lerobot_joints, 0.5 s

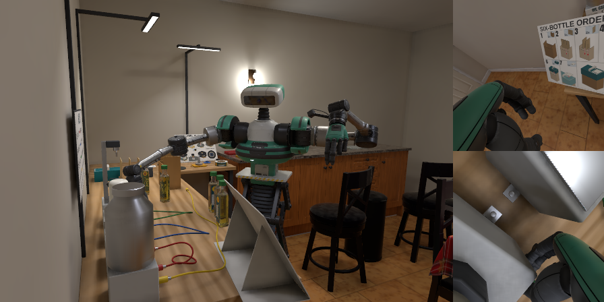R joints 75 45 -84 43 -80 80 -55, 579 -379 54, 35 64 -69, -55 -46 -70, 9, tips 15 34 124, 23 59 125, 7 56 125, -10 43 56, -22 42 51. L joints 82 88 -55 115 83 -80 28, 440 382 356, 1 -1 -100, -100 -3 -1, 31, tips 15 -24 124, 24 -70 126, 6 -70 126, -10 -40 66, -21 -39 60. Torso joints 333. Base. Camera 1589 452 547, -91 -39 -15, -39 92 1
{"right_j1.pos": 75.3, "right_j2.pos": 45.0, "right_j3.pos": -84.4, "right_j4.pos": 43.2, "right_j5.pos": -80.0, "right_j6.pos": 80.5, "right_j7.pos": -54.7, "right_grip.pos": 10, "right_thumb_x.pos": 14.6, "right_thumb_y.pos": 33.7, "right_thumb_z.pos": 123.9, "right_index_x.pos": 22.7, "right_index_y.pos": 59.5, "right_index_z.pos": 125.5, "right_middle_x.pos": 6.7, "right_middle_y.pos": 56.4, "right_middle_z.pos": 125.0, "right_ring_x.pos": -10.3, "right_ring_y.pos": 43.0, "right_ring_z.pos": 56.1, "right_little_x.pos": -22.2, "right_little_y.pos": 42.2, "right_little_z.pos": 50.9, "left_j1.pos": 82.5, "left_j2.pos": 88.4, "left_j3.pos": -54.7, "left_j4.pos": 115.0, "left_j5.pos": 83.1, "left_j6.pos": -79.9, "left_j7.pos": 28.5, "left_grip.pos": 33, "left_thumb_x.pos": 15.0, "left_thumb_y.pos": -23.8, "left_thumb_z.pos": 124.2, "left_index_x.pos": 23.6, "left_index_y.pos": -70.1, "left_index_z.pos": 125.6, "left_middle_x.pos": 5.8, "left_middle_y.pos": -70.1, "left_middle_z.pos": 125.6, "left_ring_x.pos": -10.1, "left_ring_y.pos": -39.9, "left_ring_z.pos": 65.9, "left_little_x.pos": -21.3, "left_little_y.pos": -38.8, "left_little_z.pos": 59.7, "t1.pos": 333.2, "forward.pos": 0.0, "left.pos": 0.0, "turn_left.pos": 0.0}

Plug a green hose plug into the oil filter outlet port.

{"right_j1.pos": 76.3, "right_j2.pos": 38.7, "right_j3.pos": -84.0, "right_j4.pos": 30.6, "right_j5.pos": -79.5, "right_j6.pos": 82.3, "right_j7.pos": -60.0, "right_grip.pos": 0, "right_thumb_x.pos": 19.2, "right_thumb_y.pos": 68.3, "right_thumb_z.pos": 107.1, "right_index_x.pos": 20.2, "right_index_y.pos": 41.3, "right_index_z.pos": 117.3, "right_middle_x.pos": 5.2, "right_middle_y.pos": 39.2, "right_middle_z.pos": 115.9, "right_ring_x.pos": -10.6, "right_ring_y.pos": 42.4, "right_ring_z.pos": 56.0, "right_little_x.pos": -21.8, "right_little_y.pos": 42.2, "right_little_z.pos": 50.7, "left_j1.pos": 82.5, "left_j2.pos": 87.6, "left_j3.pos": -54.7, "left_j4.pos": 114.6, "left_j5.pos": 82.7, "left_j6.pos": -80.3, "left_j7.pos": 28.7, "left_grip.pos": 32, "left_thumb_x.pos": 15.1, "left_thumb_y.pos": -23.7, "left_thumb_z.pos": 124.2, "left_index_x.pos": 23.7, "left_index_y.pos": -70.1, "left_index_z.pos": 125.6, "left_middle_x.pos": 5.8, "left_middle_y.pos": -70.0, "left_middle_z.pos": 125.6, "left_ring_x.pos": -10.1, "left_ring_y.pos": -40.0, "left_ring_z.pos": 66.0, "left_little_x.pos": -21.0, "left_little_y.pos": -38.8, "left_little_z.pos": 59.7, "t1.pos": 333.3, "forward.pos": 0.1, "left.pos": -0.1, "turn_left.pos": 0.0}
